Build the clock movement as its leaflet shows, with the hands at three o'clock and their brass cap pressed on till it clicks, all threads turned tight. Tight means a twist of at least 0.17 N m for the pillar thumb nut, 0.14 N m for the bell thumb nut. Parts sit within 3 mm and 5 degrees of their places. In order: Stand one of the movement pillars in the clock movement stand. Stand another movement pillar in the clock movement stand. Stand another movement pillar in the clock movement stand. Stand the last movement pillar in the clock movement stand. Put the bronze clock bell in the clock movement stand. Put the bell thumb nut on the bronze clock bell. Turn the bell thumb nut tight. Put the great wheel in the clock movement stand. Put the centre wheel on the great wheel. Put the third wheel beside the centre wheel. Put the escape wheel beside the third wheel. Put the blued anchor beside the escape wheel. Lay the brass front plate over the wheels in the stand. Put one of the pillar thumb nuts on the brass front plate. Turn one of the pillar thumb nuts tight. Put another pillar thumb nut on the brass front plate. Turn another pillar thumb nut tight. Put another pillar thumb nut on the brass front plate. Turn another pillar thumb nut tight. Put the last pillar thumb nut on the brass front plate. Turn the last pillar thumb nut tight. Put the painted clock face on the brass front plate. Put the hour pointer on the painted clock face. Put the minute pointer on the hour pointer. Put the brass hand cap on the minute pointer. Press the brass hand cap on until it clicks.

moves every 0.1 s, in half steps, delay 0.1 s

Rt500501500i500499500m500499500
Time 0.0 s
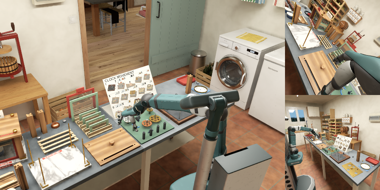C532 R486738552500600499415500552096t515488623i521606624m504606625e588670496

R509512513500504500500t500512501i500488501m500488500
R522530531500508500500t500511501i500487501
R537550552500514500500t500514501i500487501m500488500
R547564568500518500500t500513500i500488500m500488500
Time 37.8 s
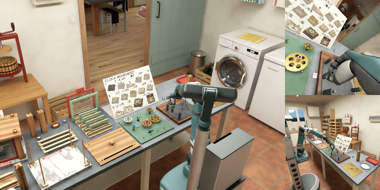C532 R562760642500600500488500599009t515535624i521558625m504559626e579672532

R558468594500512500500
R558472594502512500500
R560476593502512500500
R560486595502510500500
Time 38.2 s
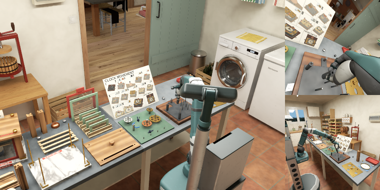C532 R574754661500600499498501600009t515535624i521558625m504559626e580677546

R558496596502510500500
R558504596502510500500
R558506592502508500500
R550506581502506500500
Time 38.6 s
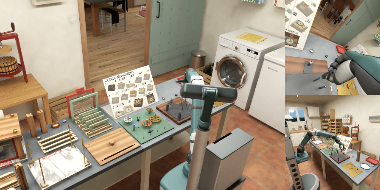C532 R585754681500600499505501600009t515535624i521558625m504559626e583688562

R539506563502506500500
R522502535
hold
hold
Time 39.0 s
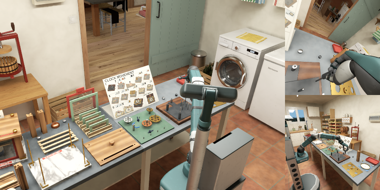C532 R592755692500600499508501600009t515535624i521558625m504559626e586699574

hold
R500504498499494496500
R500508498499490492500
R500510498
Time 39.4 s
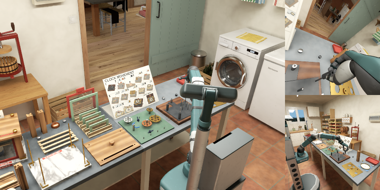C532 R592755691502600499505500600009t515535624i521558625m504559626e586699574

R500510498
R500510500
R500512500
hold
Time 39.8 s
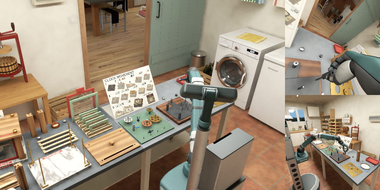C532 R592757691503600499503501600009t515535624i521558625m504559626e586699574

hold
hold
hold
R500520500
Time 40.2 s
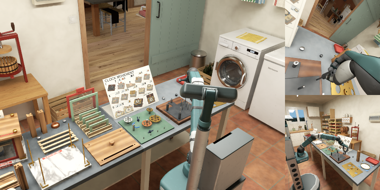C532 R592758691503600499503501600009t515535624i521558625m504559626e586699574

R500540500
R500554500
R500554500
R500550500
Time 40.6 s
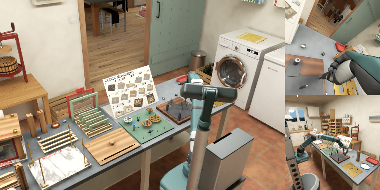C532 R592766691503600499503501600009t515535624i521558625m504559626e586700575

R498540500t499508498i500496499m500496499
R498522500t500503500i500499500m500499500
Rt500499500i500501500m500501500
R500500500t501497500i500503500m500503500
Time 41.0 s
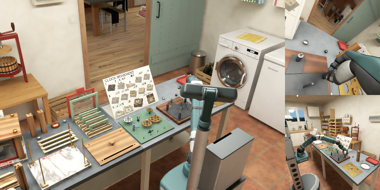C532 R592773691503600499503501600010t515534625i521558625m504560626e587702576

Rt501495500i500505500m500505500
Rt500493499i500509500m500508499
Ri500506500m500506499
Rt500497500m500503500
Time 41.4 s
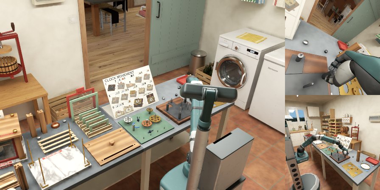C532 R592773691503600499503501600022t515528624i521565625m504566625e587702576

hold
Rm500499500
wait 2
R500472500
R500442498
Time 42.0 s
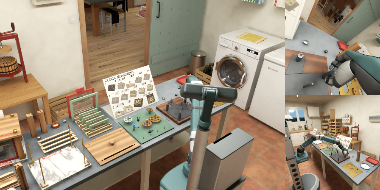C532 R592773691503600499503501600026t515526625i521567625m504567625e587702576

R501414494
R501404492500502502500
R500398490500504502500
R500398488500504502500
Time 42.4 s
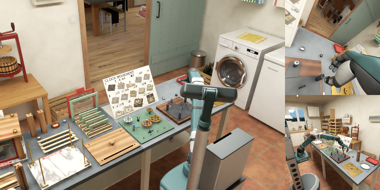C532 R592755690503600500504500600026t515526625i521567625m504567625e586698574

R500398488500504502500
R500400490500504502500
R498412490500504502500
R499430492
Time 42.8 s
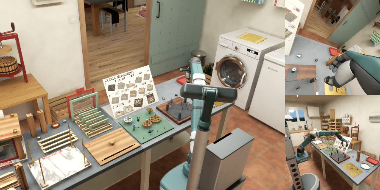C532 R592735688501600500507500600026t515526625i521567625m504567625e586696571

R499460496
R500486500500500500500
R500500500
hold
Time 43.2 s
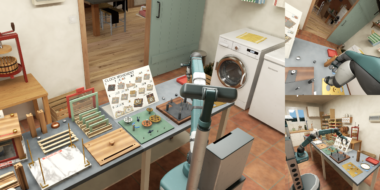C532 R592727687500600500508500600026t515526625i521567625m504567625e586696572

hold
hold
B500500504
B500500510
B500500519
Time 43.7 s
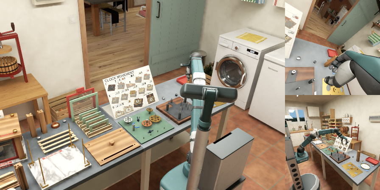C532 R591728687500600500507500600026t515526625i521567625m504567625e586696572

B500500526
R498500500 B500500534
B500500541
B500500548
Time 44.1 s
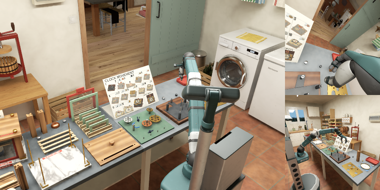C532 R575728687500600500499500600026t515526625i521567625m504567625e581696571

B500500554
R498500500 B499500560
B499500566
B499500571
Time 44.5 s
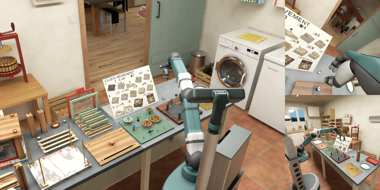C532 R546728682500600500483500599026t515526625i521567625m504567625e570696569

B500500576
B500500580
R498498498 B500500583
B499500585
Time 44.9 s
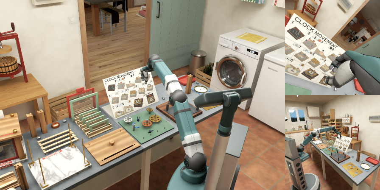C532 R506728668500600500462500592026t515526625i521567625m504567625e555696563

B499500587
R500500500 B499500589
B499500590
B499500589
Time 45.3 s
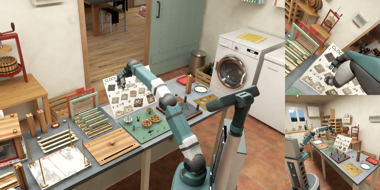C532 R467728641500600500440500580026t515526625i521567625m504567625e540696553

B499501588
B499501587
B499501584
B499501581
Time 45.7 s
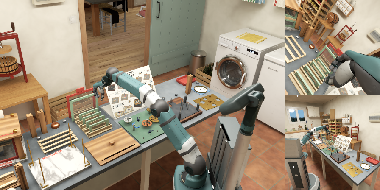C532 R435728606500600500422500563026t515526625i521567625m504567625e528696538

B499501578
B500501575
B500501569
R500500500 B499501564
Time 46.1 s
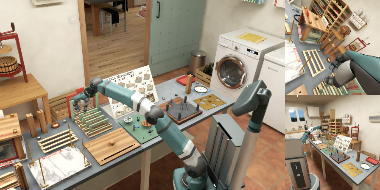C532 R415727570500600500410500544026t515526625i521567625m504567625e521696524

B499501557
B499501553
B499501545
R501500502 B499501538
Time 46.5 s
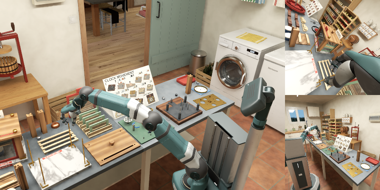C532 R406728541500600500404500529026t515526625i521567625m504567625e517696511

B499501531
B499501524
B500501516
R499500503
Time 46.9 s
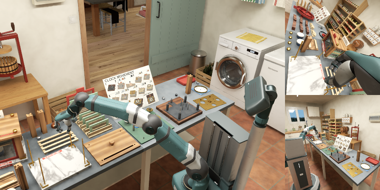C532 R403727526500600500402500521026t515526625i521567625m504567625e517696505

B503501498
B510501489
B522501479
R498502499 B533500465
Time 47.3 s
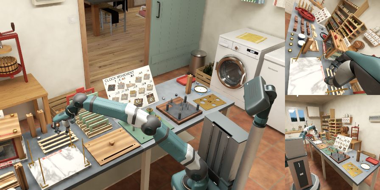C532 R401727524499600500402499521026t515526625i521567625m504567625e515696503

B543498450
R499502504 B551497441
B559496437
B565495434
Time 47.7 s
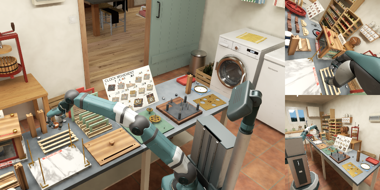C532 R389727537500600501405499532026t515526625i521567625m504567625e501696503

R499500503 B570494431
B572494431
B573494432
B571494434
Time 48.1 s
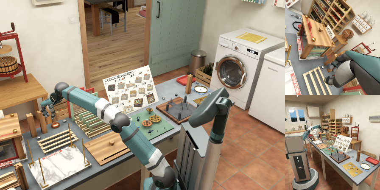C532 R373727560500600501412500548026t515526625i521567625m504567625e478696506

R503500500 B569494437
B564494444
B558495451
B550496459
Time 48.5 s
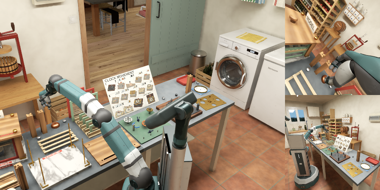C532 R363728586500600501422500563026t515526625i521567625m504567625e457696514

R500498500 B541497468
R501498499 B531497477
R501498499 B521498486
R500500497 B510498496
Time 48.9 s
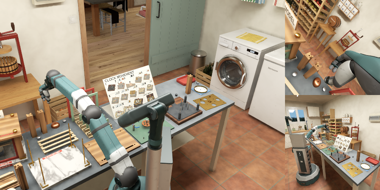C532 R358728600500600501429500570026t515526625i521567625m504567625e443696521

hold
hold
hold
hold
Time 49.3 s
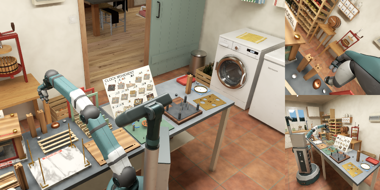C532 R356728599500600501429500570026t515526625i521567625m504567625e441696521

hold
hold
hold
hold
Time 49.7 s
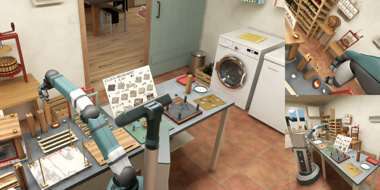C532 R357728600500600501429500570026t515526625i521567625m504567625e441696521

hold
B500500500 E493500
E472500
E443500
E421500
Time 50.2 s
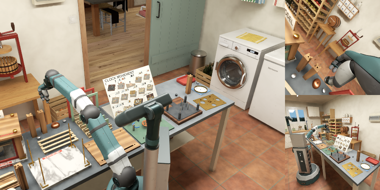C532 R357728600500600501429500570026t515526625i521567625m504567625e441696521

E418500
E439500
hold
hold
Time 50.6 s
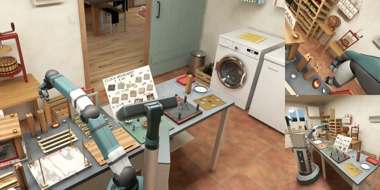C532 R357728600500600501429500570026t515526625i521567625m504567625e441696521

hold
hold
hold
hold
R499524508t500497500i500504500m500504500
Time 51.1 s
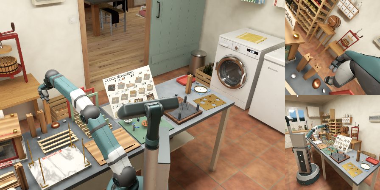C532 R357728600500600501429500570026t515526625i521567625m504567625e441696521

R501550517500502500500t500485500i500516500m500515500
R502578526t500477500i500523500m500521500
R503590530500504500500i500519500m500519500
R502598532500504500500
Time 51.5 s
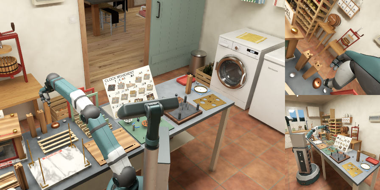C532 R357736603500600501429500571051t515514625i521581625m504580626e441697522

R502598532500504500500
R502600532500504500500
R502598532500504500500
R502600532500504500500
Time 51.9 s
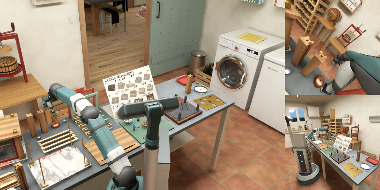C532 R357757609500600500432500573072t515503625i521591625m504591625e440701526

R502596532500504500500
R501582528
R501562521500502500500
R501534511
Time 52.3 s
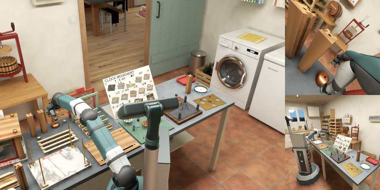C532 R358776616501600500433501575073t515503625i521591625m504591625e437709531

hold
hold
hold
R502516501501502503500
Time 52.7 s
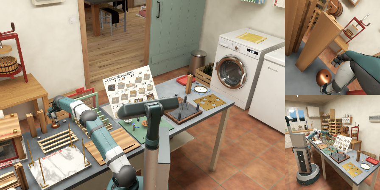C532 R358780617501600500434501575073t515503625i521591625m504591625e437712533

R504534499
R504544499
R500540500
R500526500
